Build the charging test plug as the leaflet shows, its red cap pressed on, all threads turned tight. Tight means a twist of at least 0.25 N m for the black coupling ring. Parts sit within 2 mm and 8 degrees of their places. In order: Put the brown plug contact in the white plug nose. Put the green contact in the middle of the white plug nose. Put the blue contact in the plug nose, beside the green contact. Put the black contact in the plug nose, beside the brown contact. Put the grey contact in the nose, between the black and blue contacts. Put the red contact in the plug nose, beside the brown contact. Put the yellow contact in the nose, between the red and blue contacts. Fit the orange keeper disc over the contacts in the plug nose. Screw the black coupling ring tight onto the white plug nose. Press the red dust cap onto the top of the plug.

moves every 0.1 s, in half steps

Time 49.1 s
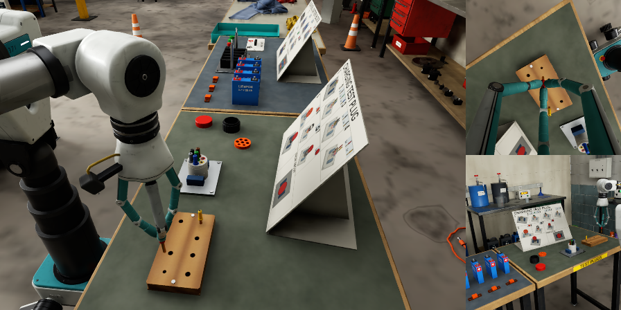C536 R467604341501600500460500592003t500491699i507504699m494504699e393535287

R516452625
R520474638
R521486642e593456560
R520490644e593456568
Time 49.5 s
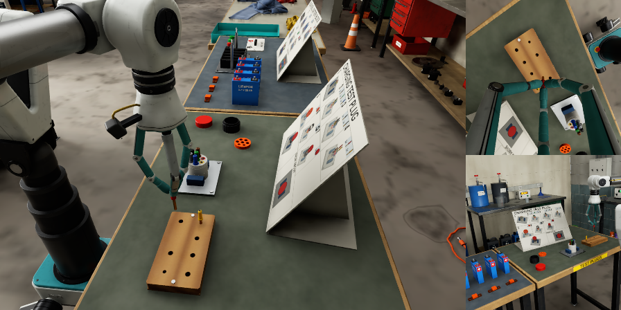C536 R471598361501600500460500592003t500491699i507504699m494504699e408527295

R520492644500500500500e592460574
R520492644e591466580
R521494642e588468587
R520492644
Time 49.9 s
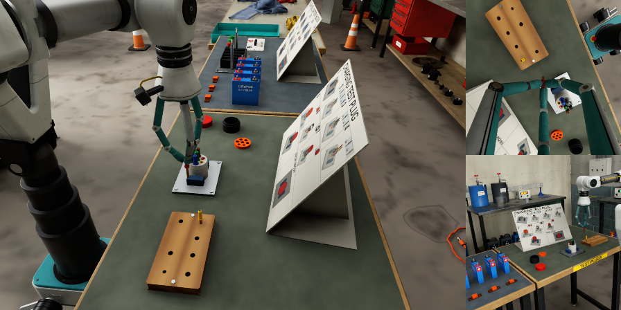C536 R475597385500600499460501592003t500491699i507504699m494504699e424520309

R521494642
R519496642
R517514621e563494587
R511536587e548510562
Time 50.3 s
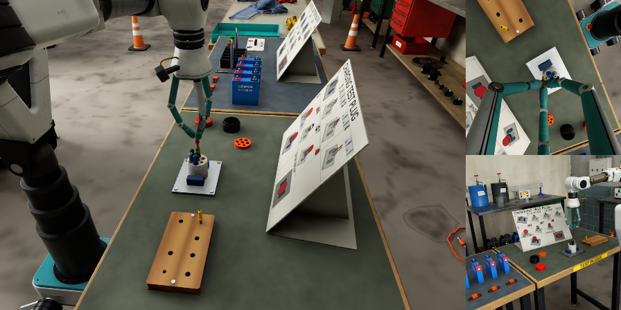C536 R478597407500600499460501592003t500491699i507504699m494504699e437516326

R505550550e529520530
R500550522e517524509
R499536508i488492495m511492495
hold
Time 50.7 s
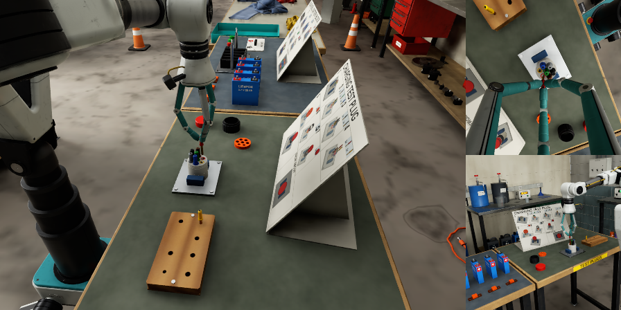C536 R479605413500600500460500592003t500491699i507504699m494504699e441519331

hold
hold
R500500502
hold
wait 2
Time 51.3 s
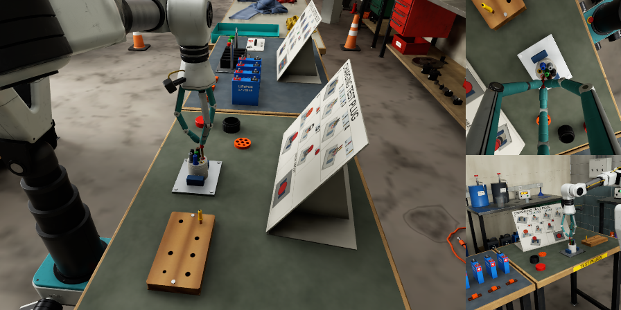C536 R479606413500600500460500592003t500491699i507504699m493504699e441519331

hold
R497502504
R499506504
R499510504
R500512502
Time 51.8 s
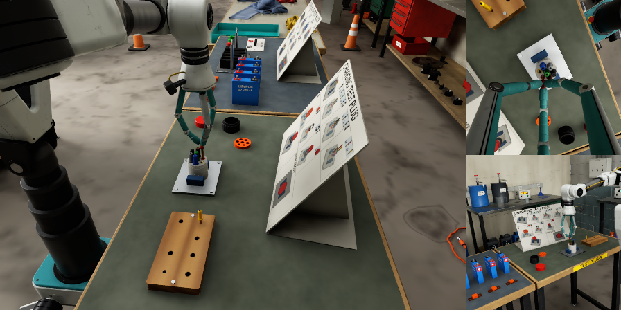C536 R479607413500600500460500592003t500491699i507504699m493504699e442520331

R498512502
R498512502
R498512502
R500514502
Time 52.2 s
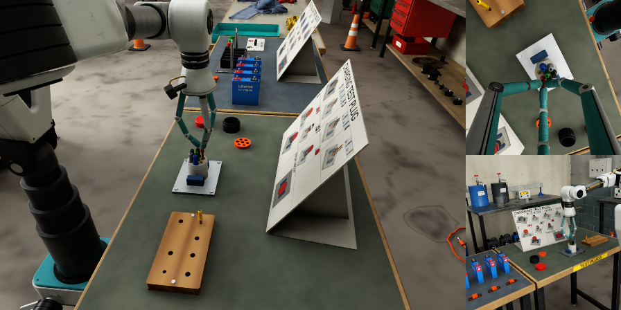C536 R479610413500600500460500592003t500491699i507504699m493504699e442521331

R500514502
R500514502
R498512502
R498512502
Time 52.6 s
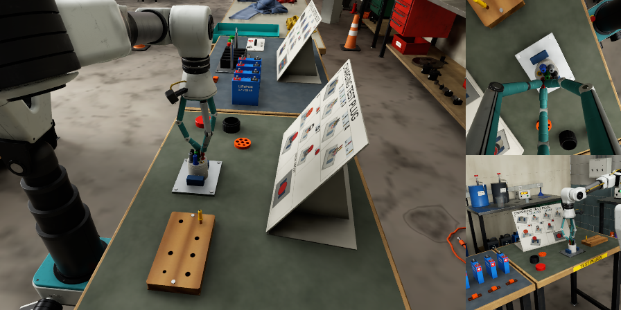C536 R480612413500600500460500592003t500491699i507504699m493504699e443523331

R498512502
R500514502i488491494
R500512502
hold
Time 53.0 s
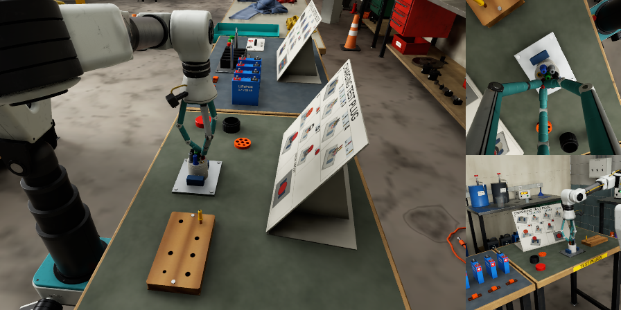C536 R480614413501600500460500592003t500491699i506503698m493504699e443524331

R497506504i490492496
hold
R500498502
R498498502
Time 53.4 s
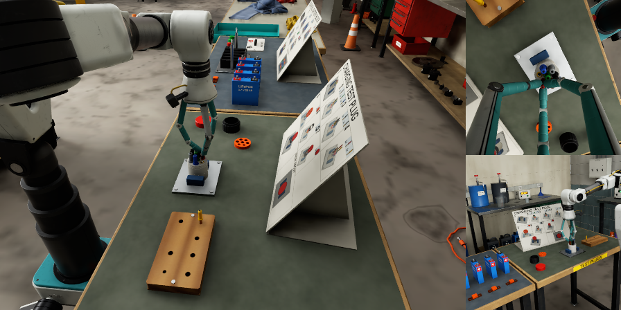C536 R480614413500600500460500592003t500491699i506503699m493503699e443524331

hold
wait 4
Rt500506498i494496497m507495497
R498496502t500501500i499499500m501499500
R498492502t500499500i501500500m499500500
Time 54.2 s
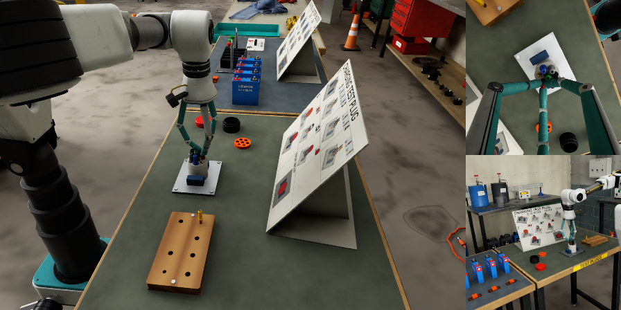C536 R480614413500600500460500592004t500490699i506503699m493504699e443524331

R498486502
R498474498i501500500m500500499
R500466490500500500500t500499500i502501500m499501500
R500470465t500498500i502501500
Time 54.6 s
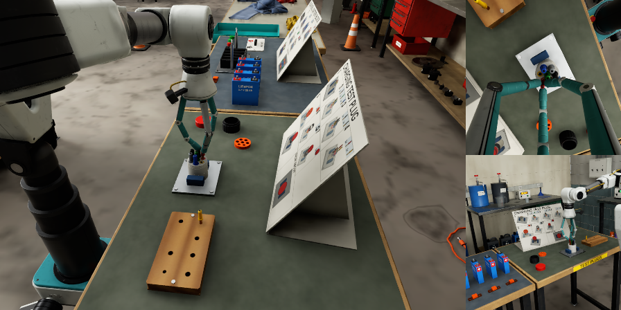C536 R480611412500600500460500592007t500489699i508504699m491504699e442523330

R499484439m499501500
R500498409t500501500e454512429
R502506389t500501500i502501500m498501500e444516419
R502510378t500499500i502502500e435518413
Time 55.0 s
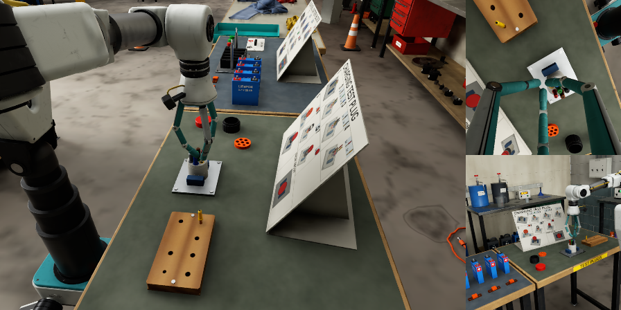C536 R480610400500600500460500592010t500488699i510505699m490505699e436524320

R502510376m499501500
R502512376
R502512378
R501514392
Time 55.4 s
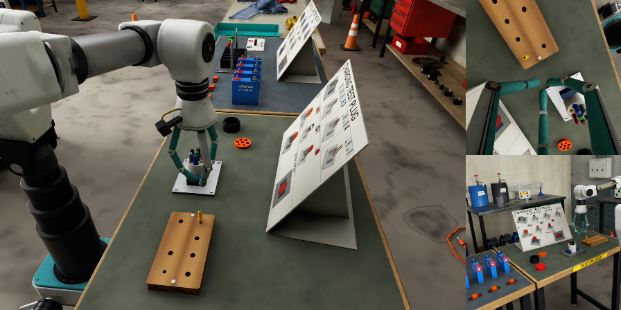C536 R481612379500600500460500592013t500487699i511506699m489506699e425528307

R500514411
R501518441e467518470
R500520467e482510485
R500516488
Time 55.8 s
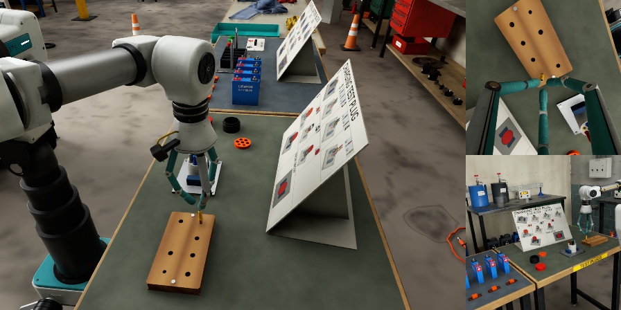C536 R481615367500600500460500592013t500487699i511507699m489506699e418531301

R498508498
hold
hold
hold
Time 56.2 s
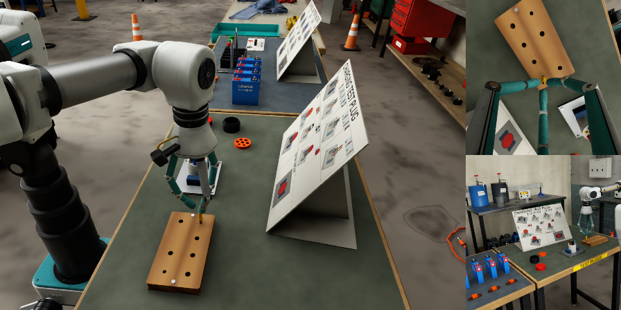C536 R481616366500600500460500592013t500487699i511507699m489506699e418531301

R499510504500502500500
R500520502
R500526502
R500520502t500502500i499499500m502499500
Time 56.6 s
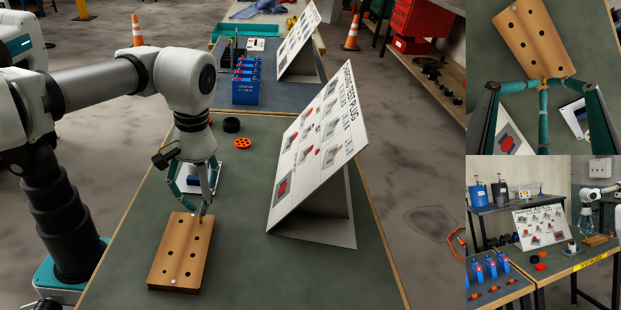C536 R481619366500600500461500592013t500487699i511507699m489506699e419533301

R498514502t500504500i497498500m504498500
hold
Rt500504500i497498500m504498500
Rt500504500i496498500m504498500
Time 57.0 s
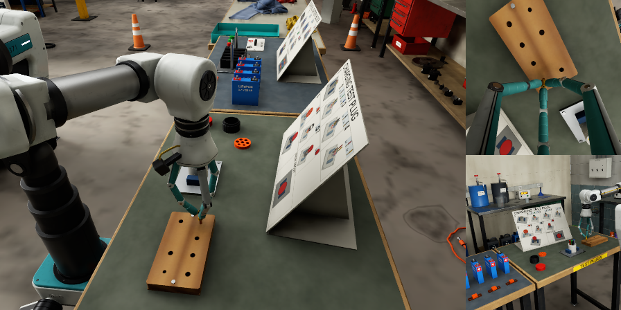C536 R481621366500600500461500592006t500491699i509505699m492504700e419534301

Rt500501499i498499499m502499499
Rt500504498i493496497m507496497
Rt500508496i488493494m512493494
Rt500510496i487493494m513492494
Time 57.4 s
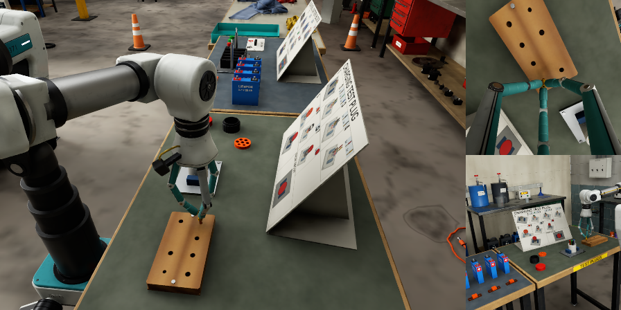C536 R481621366500600500461500592004t500492698i508504699m494504699e419534300

R499490504t500509497
R499478504m512494495
R499456504i488492495
R497432504m513494495
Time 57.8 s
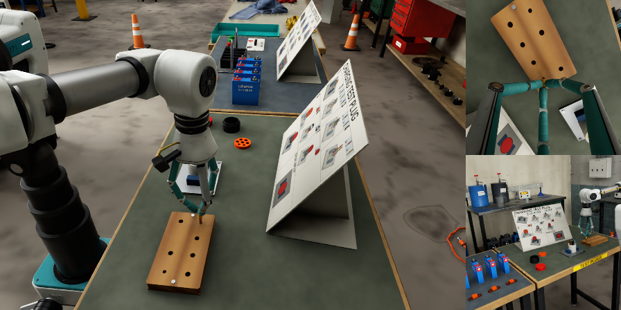C536 R481619366500600500461500592003t500492698i508504699m494503699e419533301

R497410516e495462507
R497394538e506448521
R495400570500500502500
R493422602
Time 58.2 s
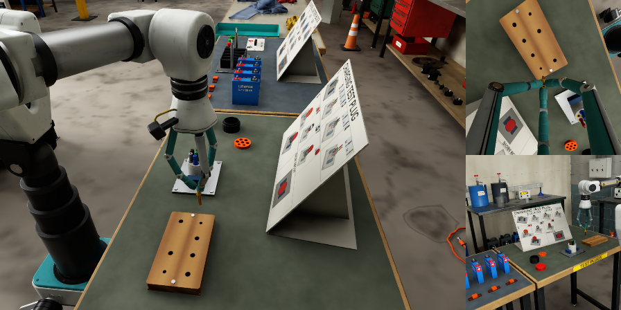C536 R481604371500600500461500592003t500492698i508504699m494503699e419525304

R493450625
R491470639e563462577
R490484643e566466585
R490490643e563470589
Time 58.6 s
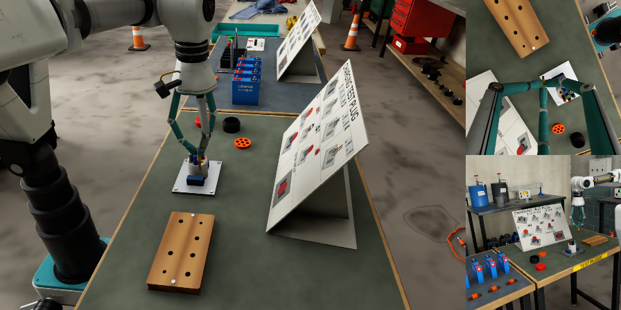C536 R480597392499600500461500592003t500492698i508504699m494503699e430518316

R492508624
R492534588
R495550552
R496548524
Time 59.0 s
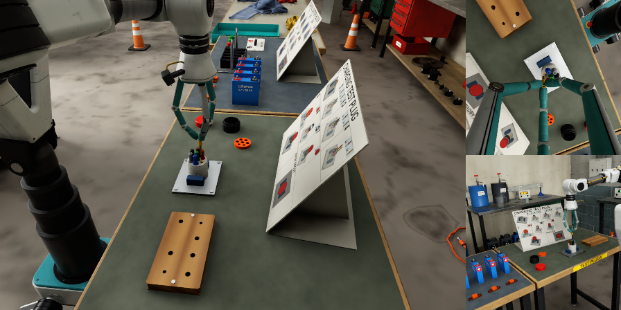C536 R480601408499600499461500592003t500492698i508504699m494503699e438517328

R496536509
hold
hold
hold
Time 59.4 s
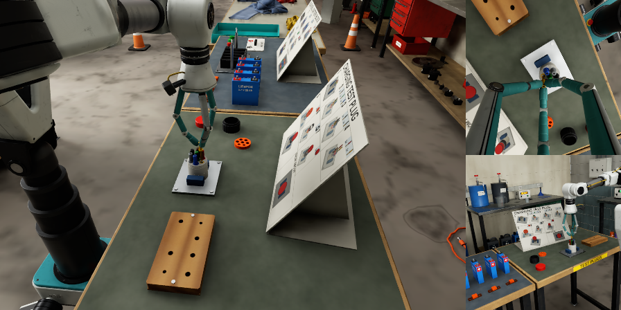C536 R479606409499600500461500592003t500492698i508504699m494503699e440520328

hold
R498500502
R498502502
R500506502
R500508502
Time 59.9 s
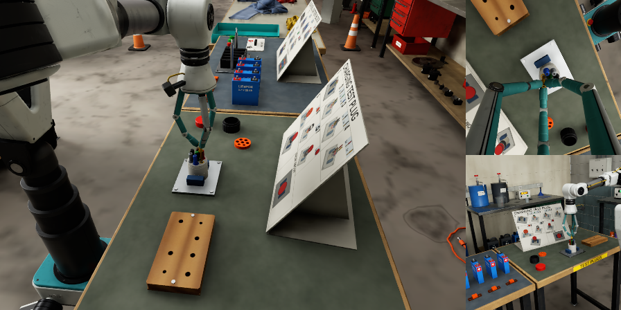C536 R479606409499600500461500592003t500492698i508504699m494503699e440520328

R500510502
R499512504
R497514504
R498514502
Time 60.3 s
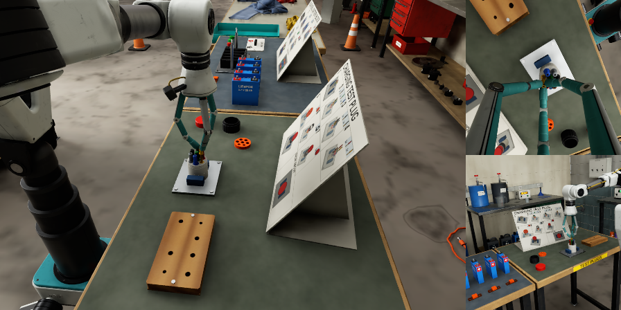C536 R479609409499600500461500592003t500492698i508504699m494503699e440522328

R498514502
R498512502
R500512502e500504498
R500512502
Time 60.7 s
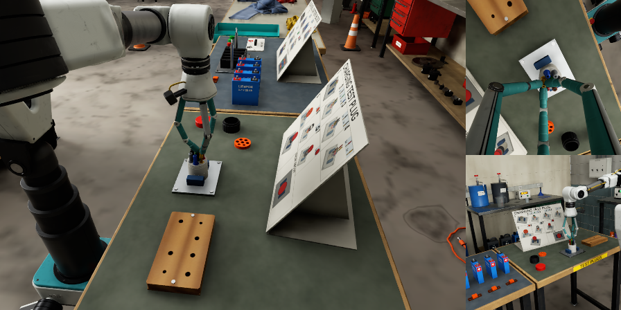C536 R479611409499600500461500592003t500492698i508504699m494503699e441523328

R500514502
R498514502
R498514502
R498512502i486492494m512494495
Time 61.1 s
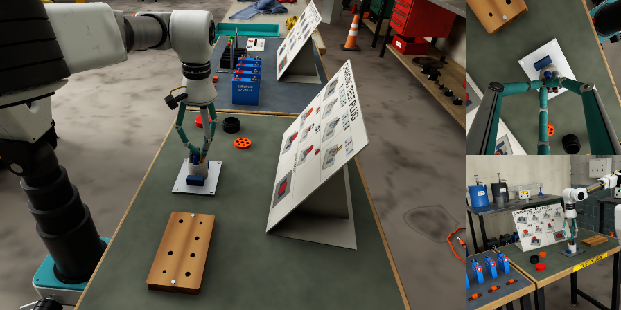C536 R480614409499600500461500592003t500492698i508504699m494503699e441523328

R498510502
hold
Ri488493495
hold
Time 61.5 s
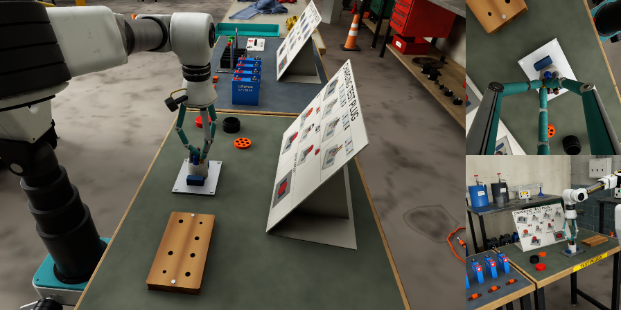C536 R480614409499600500461500592003t500492699i507504698m494503699e441524328

hold
R498498502
hold
hold
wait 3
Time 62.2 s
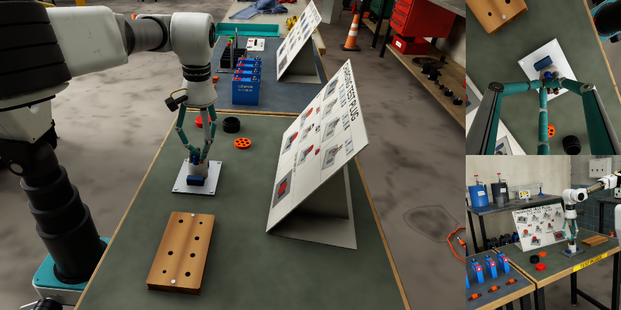C536 R480614409499600500461500592003t500492699i507504698m494503699e441524328

R497498504t500507498i491494497m510495496
R497496504t500503499i497498499m504498499
R497492504t500499500i501500500m499500500
R497486504t500500499i500501500m500500499
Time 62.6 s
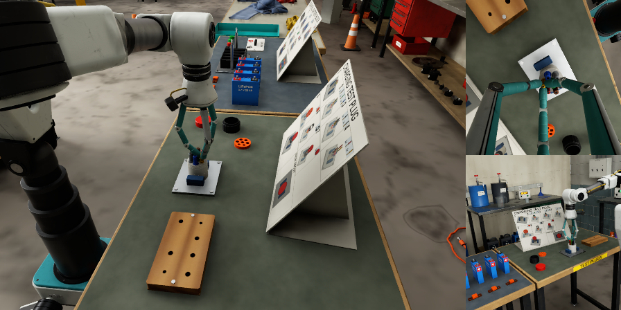C536 R480614409499600500461500592005t500490699i508504698m493503699e441524328

R501476506500500498500t500500499i500501500m500500499
R506468513
R518474534t500497500i502501499m498502500
R532486557t500490501i509505500m491506501
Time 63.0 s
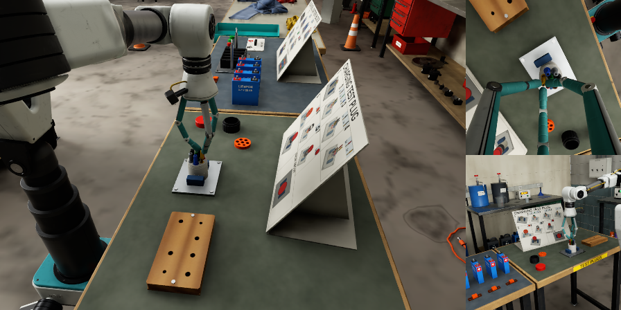C536 R481610411500600500461500592008t500489698i509505698m492504699e442522329

R548502580t500484501i515508501m486509501
R558512594t500483501i516509501m484509500e549508596
R563516603t500484500i515509501m485509500
R564518605t500490500m489506500
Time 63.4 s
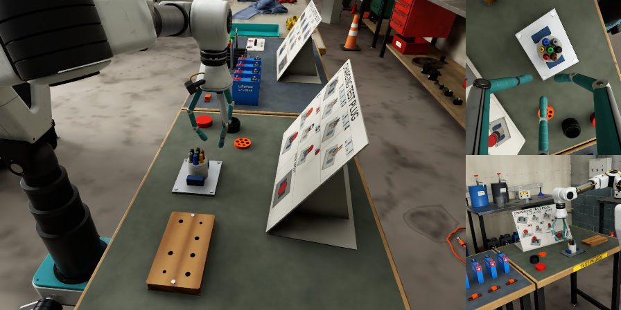C536 R490611424499600500461500592051t500468699i528516699m473515699e449523344

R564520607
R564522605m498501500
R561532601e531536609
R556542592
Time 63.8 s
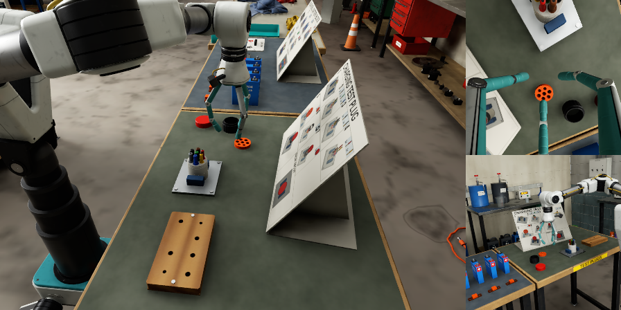C536 R500615441499600500461500592061t500463699i532519700m468518699e456528362

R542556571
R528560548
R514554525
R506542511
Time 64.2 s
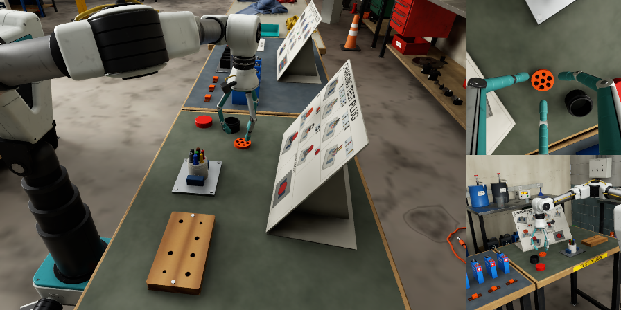C536 R506625451499600500461500592061t500463699i532519700m468518699e459535374

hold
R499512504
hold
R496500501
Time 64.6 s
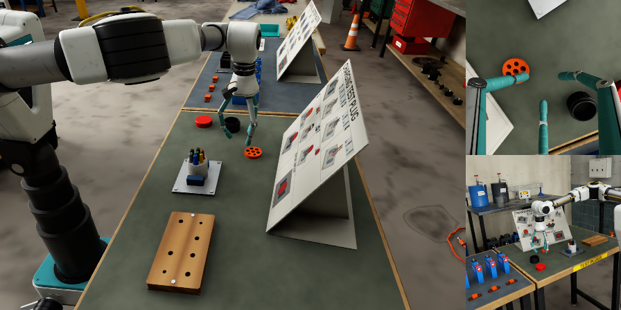C536 R507628451500600500461500592061t500463699i532519700m468518699e459538374

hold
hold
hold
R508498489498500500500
